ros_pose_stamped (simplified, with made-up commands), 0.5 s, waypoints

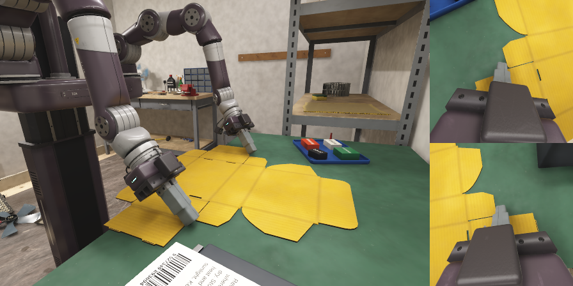R 591 -212 878, 69 -2 -73, -1 -100 2, 0. L 582 189 880, 59 -32 -74, -40 -91 7, 0. Base. Camera 796 -506 1126, -43 85 -29, 90 44 -2
right_pose: {position: {x: 0.5915, y: -0.2115, z: 0.8784}, orientation: {x: 0.929, y: 0.001, z: 0.370, w: 0.011}}
right_gripper: {position: 0.0000}
left_pose: {position: {x: 0.5825, y: 0.1885, z: 0.8801}, orientation: {x: 0.915, y: -0.181, z: 0.345, w: 0.106}}
left_gripper: {position: 0.0000}
base: {forward: 0.0000, left: 0.0000, turn_left: 0.000}

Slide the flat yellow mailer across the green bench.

right_pose: {position: {x: 0.5717, y: -0.1758, z: 0.8755}, orientation: {x: 0.932, y: 0.016, z: 0.362, w: -0.006}}
right_gripper: {position: 0.0003}
left_pose: {position: {x: 0.5529, y: 0.2213, z: 0.8773}, orientation: {x: 0.919, y: -0.169, z: 0.340, w: 0.103}}
left_gripper: {position: 0.0001}
base: {forward: 0.0000, left: -0.0006, turn_left: 0.001}
